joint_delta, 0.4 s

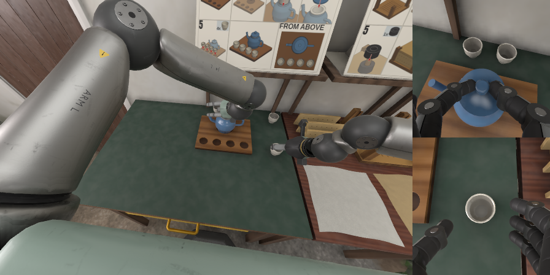R joints 109 64 -121 132 -54 -34 -127, 523 -268 873, 57 5 -82, 9 -100 0, 70, tips 0 -45 145, 23 43 147, 0 43 146, -23 43 147. L joints 112 -6 -124 89 -67 -24 -74, 669 -19 927, 73 13 -67, 18 -98 0, 13, tips 0 18 144, 23 -89 139, 0 -13 147, -23 -88 140. Torso joints 663. Base. Camera 130 7 1383, 62 8 -78, 13 -99 0

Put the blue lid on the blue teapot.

R500500500500500500500499t500500500i500500500m500500500r500501500 L495499497496503497499487t500496499i500500500m500506498r500500500 B500500500
